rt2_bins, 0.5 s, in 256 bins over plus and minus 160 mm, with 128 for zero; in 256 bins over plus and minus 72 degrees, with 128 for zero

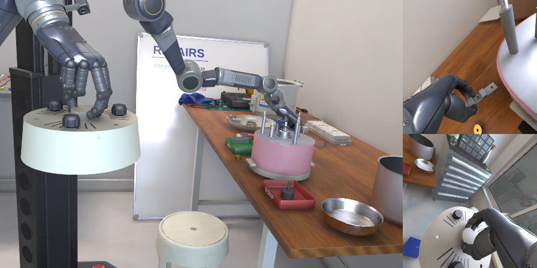R 408 -267 306, 0 0 -100, 99 15 0, 32, tips 15 23 124, 24 69 125, 6 71 125, -10 43 56, -22 42 51. L 429 678 60, 0 0 -100, -85 -53 0, 16, tips 16 -32 124, 23 -61 125, 6 -63 125, -9 -40 59, -21 -40 53. Base. Camera 927 -674 460, -53 80 -28, 81 58 9

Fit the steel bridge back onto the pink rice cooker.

0 128 128 128 128 128 128 211 128 128 128 128 128 128 128 128 128 128 128 128 128 128 128 128 127 225 128 128 127 254 128 125 127 128 129 128 128 130 128 127 127 127 128 126 126 128 128 128
